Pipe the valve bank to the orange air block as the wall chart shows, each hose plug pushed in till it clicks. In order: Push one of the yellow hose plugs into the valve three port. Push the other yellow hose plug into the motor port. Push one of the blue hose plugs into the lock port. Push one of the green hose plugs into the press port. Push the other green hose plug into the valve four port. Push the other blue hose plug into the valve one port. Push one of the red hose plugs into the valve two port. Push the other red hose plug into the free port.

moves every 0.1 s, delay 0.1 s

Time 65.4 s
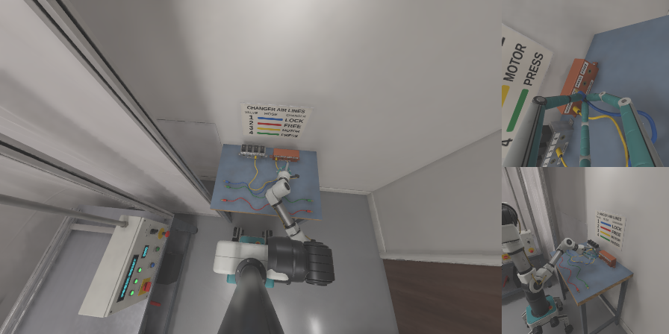C564 R559764379524559577483581443009t500486700i509504700m492504700e573749245

R495529520492485502500
R497528521494489501500
R498522518
R499515513
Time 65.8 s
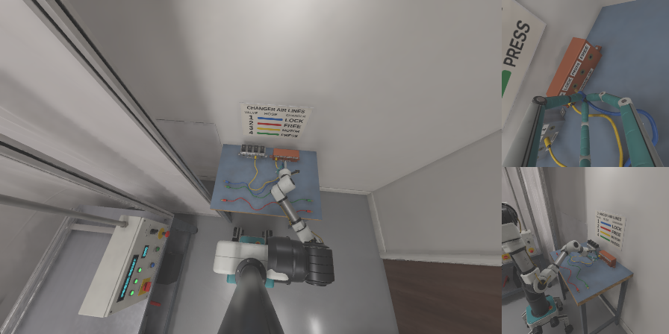C564 R556774385509567574492574433009t500486700i509504700m492504700e580746250

hold
R499502502
hold
hold
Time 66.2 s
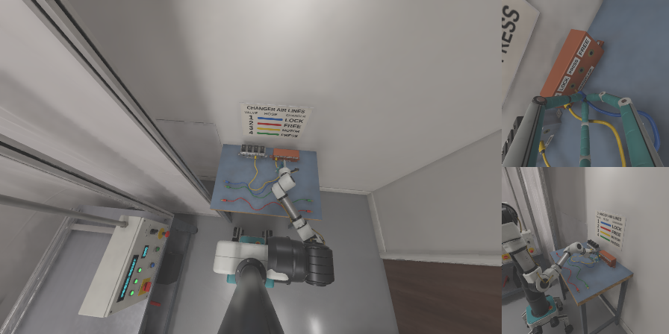C564 R556778389507568573494573432009t500486700i509504700m492504700e581746252

R498498501500501500500
R498498503500502500500
R498499505500503500500
R499499506500503500500
R499499506
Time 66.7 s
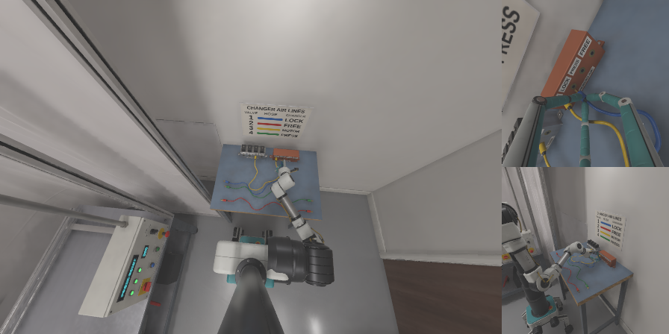C564 R556778390508568573493573432009t500486700i509504700m492504700e579746254

R500499506
R499499505
R500499504
R499498504
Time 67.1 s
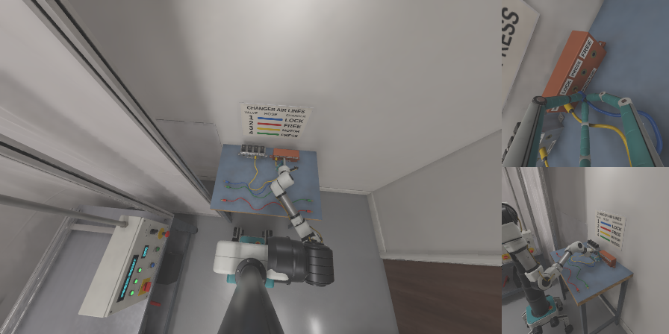C564 R556778392510568573491573433009t500486700i509504700m492504700e578746256

R499498504501500500500
R499499502504500499500
R499500499509500499500
R499501498513499499500e495506476
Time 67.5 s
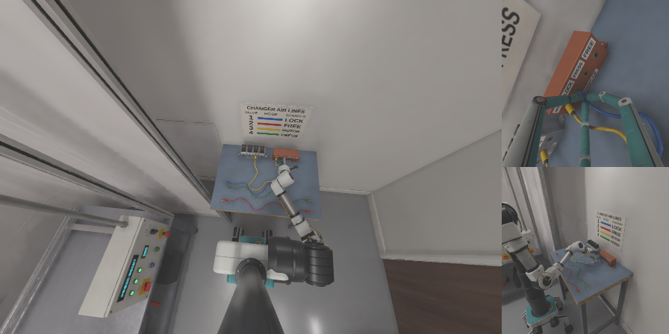C564 R556778394510567573491574433009t500486700i509504700m492504700e578746257

R500502498516499499500
R500502498517499498500
R500502498517499498500
R499502499517498498500
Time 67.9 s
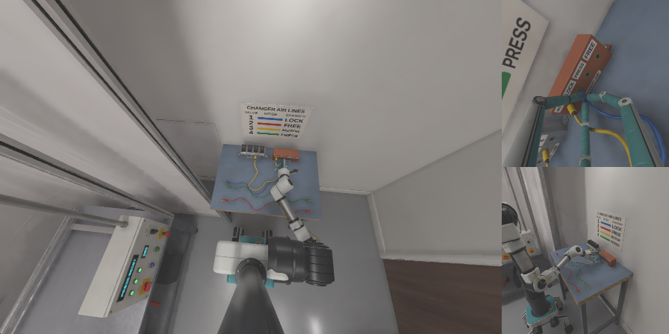C564 R556778394510555583493584446010t500486700i509505700m492505700e576748248

R499502499517498498500
R499502500516498498500
R499502501513499498500i497499499m501498499
R499502504509499499500i496498499m502498499
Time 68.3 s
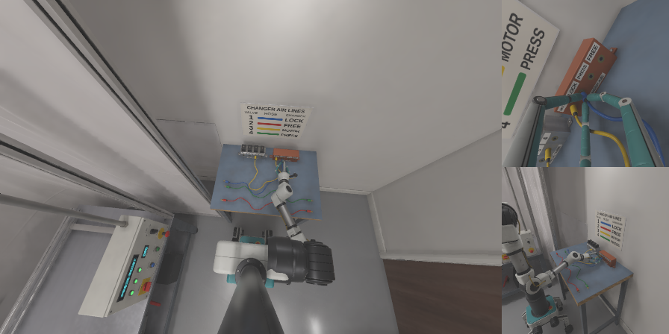C564 R556778394509539592495592462010t500486700i509505700m492505700e569750240

R499501508i495498499m503497499
R500499512i493497499m505497499
R501497514i492496499m506496499
R501497514i491496498m508496498
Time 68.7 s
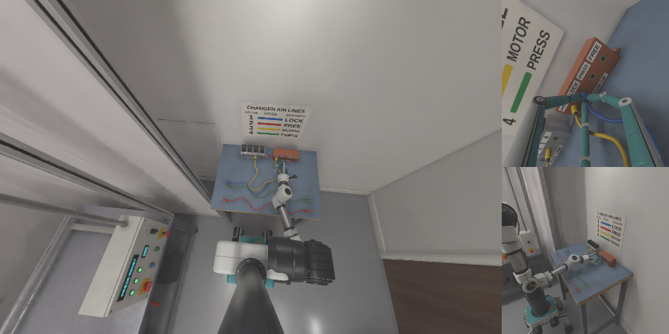C564 R556778396509532594497595468010t500486700i509505700m491504700e563751239

R501496515
R501496517i499498500m503500500
R501496518i498497499m504499499
R500496515i497496499m506499499
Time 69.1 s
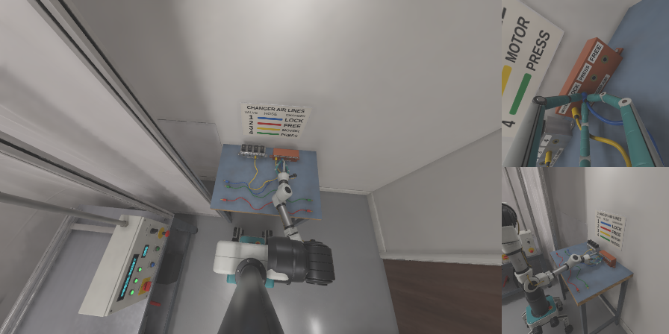C564 R557778399508532594496595468011t500486700i509506700m491505700e564751242

R501496515i494493499m506497500
R501497515i491490499m507495500
Ri489487500m507492501
hold
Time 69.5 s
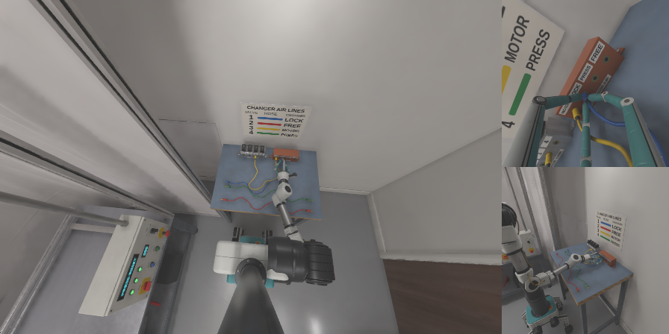C564 R556778400508532594496595468012t500486700i511507699m492507699e564751244

R501497514
R500497508
R499497501e493501495
R499497496
